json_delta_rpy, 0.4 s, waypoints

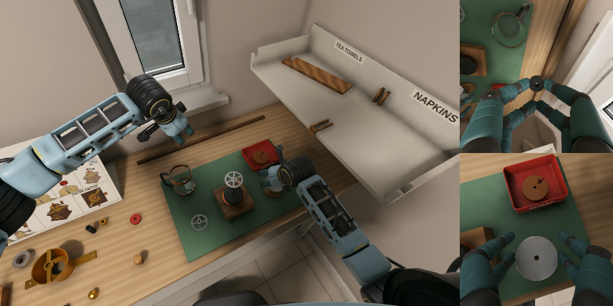R 486 -227 94, 44 0 -90, 1 -100 0, 62, tips 19 -39 131, 19 39 131, -19 40 131, -19 -40 131. L 587 61 278, 40 -13 -91, 80 53 28, 15, tips 18 16 131, 19 -15 131, -19 -6 128, -19 6 128. Base. Camera 127 -12 760, 59 -10 -80, -16 -99 0

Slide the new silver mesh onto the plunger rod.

{"right": {"position": {"x": -18.5, "y": 39.3, "z": 87.5}, "rotation": {"roll": 0.0, "pitch": 0.1, "yaw": 6.4}, "thumb": {"thumb_x": 0.0, "thumb_y": -0.4, "thumb_z": 0.1}, "index": {"index_x": 0.0, "index_y": 0.4, "index_z": 0.0}, "middle": {"middle_x": 0.0, "middle_y": -5.0, "middle_z": 0.0}, "ring": {"ring_x": 0.0, "ring_y": 5.0, "ring_z": 0.0}}, "left": {"position": {"x": -0.2, "y": -0.1, "z": 0.0}, "rotation": {"roll": -0.1, "pitch": 0.0, "yaw": 0.0}, "grip": 0.00, "thumb": {"thumb_x": 1.0, "thumb_y": -11.0, "thumb_z": -3.6}, "index": {"index_x": 3.0, "index_y": 19.0, "index_z": -8.0}, "middle": {"middle_x": 0.0, "middle_y": 8.3, "middle_z": -4.1}, "ring": {"ring_x": 0.0, "ring_y": -8.1, "ring_z": -4.1}}}
